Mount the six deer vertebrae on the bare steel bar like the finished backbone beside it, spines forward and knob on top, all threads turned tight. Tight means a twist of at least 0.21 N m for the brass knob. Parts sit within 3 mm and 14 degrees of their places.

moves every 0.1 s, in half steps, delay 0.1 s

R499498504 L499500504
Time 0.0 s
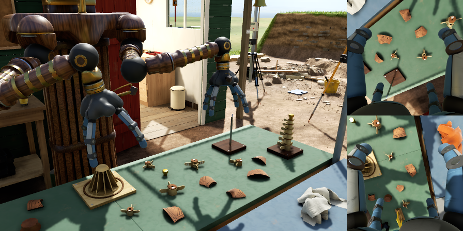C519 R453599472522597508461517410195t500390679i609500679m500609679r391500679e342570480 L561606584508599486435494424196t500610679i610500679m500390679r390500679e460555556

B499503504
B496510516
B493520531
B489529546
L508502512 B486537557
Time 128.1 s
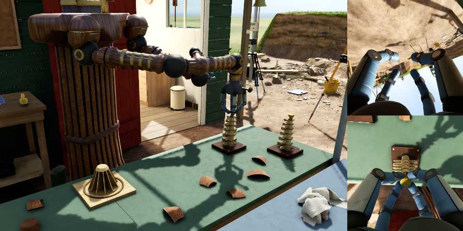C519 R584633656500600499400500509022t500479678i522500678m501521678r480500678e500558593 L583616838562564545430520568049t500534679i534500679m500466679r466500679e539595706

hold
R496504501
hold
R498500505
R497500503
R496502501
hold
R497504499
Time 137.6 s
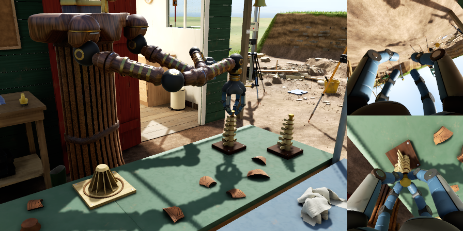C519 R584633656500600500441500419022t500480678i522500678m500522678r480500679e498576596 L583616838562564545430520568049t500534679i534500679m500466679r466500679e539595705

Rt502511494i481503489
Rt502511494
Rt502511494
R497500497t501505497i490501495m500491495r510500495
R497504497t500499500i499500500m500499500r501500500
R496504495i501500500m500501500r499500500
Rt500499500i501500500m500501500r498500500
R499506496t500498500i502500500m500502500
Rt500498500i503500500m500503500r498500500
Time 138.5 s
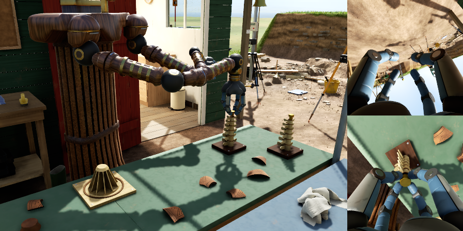C519 R584634655501600500441500419026t500477678i524499679m500523679r478500679e498576596 L583616838562564545430520568049t500534679i534500679m500466679r466500679e539595706

R497498499500478500500t500497500m500503500r497500500e504480501
R496496499500440500500i501500500r498500499e508458493
R497496497499414498500t500499500e508460493
R496496499500408500500r498500500
R496496499500408500500t500499500
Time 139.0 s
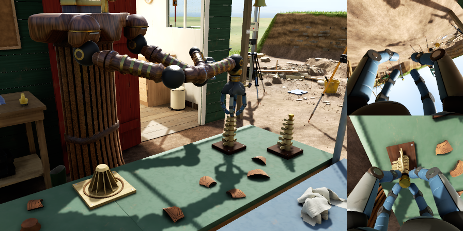C519 R584634655501600499476500403033t500474679i526500679m500526679r475500678e499570594 L583616838562564545430520568049t500534679i534500679m500466679r466500679e539595706

R497500499500406500500i501500500m500501500e504488505
R497498499500406500500r499500500
R497496499500408500500
R496498499500408500500e505490507
R497498499500406500500
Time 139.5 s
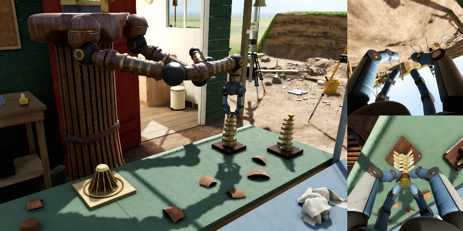C519 R584634655501600500560499420034t500473679i527500679m500527679r473500679e499568593 L583616838562564545430520568049t500534679i534500679m500466679r466500679e539595706

R497498497500406500500
R497498497498408501500e503490508
R497498499498408501500
R496496501500406500500e505488509
R496498499500406500500
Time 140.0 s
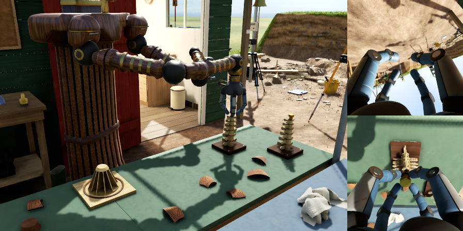C519 R584634655501600499600499497035t500473679i527500679m500527679r473500679e500565593 L583616838562564545430520568049t500534679i534500679m500466679r466500679e539595706

R497498497500408500500
R496498499500408500500e506492511
R496498499500406500500
R497496499498406501500
R497498499498408501500e505494513
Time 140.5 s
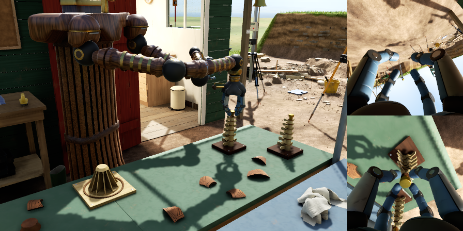C519 R584634655501600500564500577035t500473679i527500679m500527679r473500679e500562592 L583616838562564545430520568049t500534679i534500679m500466679r466500679e539595706

R497498499500408500500
R497498499500406500500e503492508
R496498499500406500500
R496498499500406500500
R496498499500408500500e503498509
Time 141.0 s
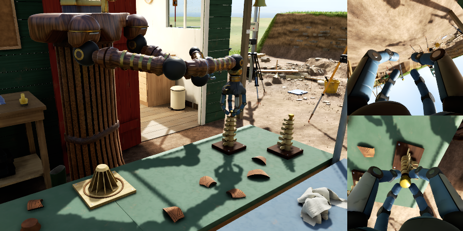C519 R584634655500600500472500596035t500473679i527500679m500527679r473500679e500561592 L583616838562564545430520568049t500534679i534500679m500466679r466500679e539595706

R497498499499408498500
R497496499499406498500e502494506
R497498497500406500500
R497498499500408500500
R496498499500408500500e503496508
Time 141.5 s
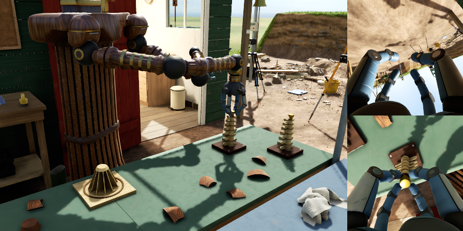C519 R584634655501600500411501546035t500473679i527500679m500527679r473500679e500559592 L583616838562564545430520568049t500534679i534500679m500466679r466500679e539595706

R496498499500406500500t500504500i496500500m500495500r505500500
R497498499500406500500
R496498499500422500500t500504500i496500500m500495500r505500500e503496509
R497498499499458498500t500504500i495500500m500495500r505500500
Rt500499500m500499500r501500500
